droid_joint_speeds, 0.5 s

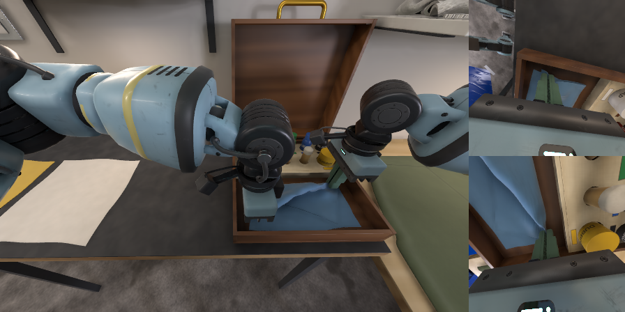R joints 126 54 -83 114 94 -98 -30, 477 -256 34, 1 -1 -100, 100 0 1, 2. L joints 141 8 -97 107 -75 81 8, 395 -39 35, 1 0 -100, 100 3 1, 2. Torso joints 305. Base. Head 0 43. Camera 228 0 360, 73 0 -68, 0 -100 0

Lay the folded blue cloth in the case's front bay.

[0.00, 0.00, 0.00, 0.00, 0.00, 0.00, 0.00, 1.00, -0.01, 0.00, -0.01, 0.00, -0.01, -0.01, 0.01, 0.98, 0.000, 0.000, 0.000, 0.000, 0.00, 0.00]
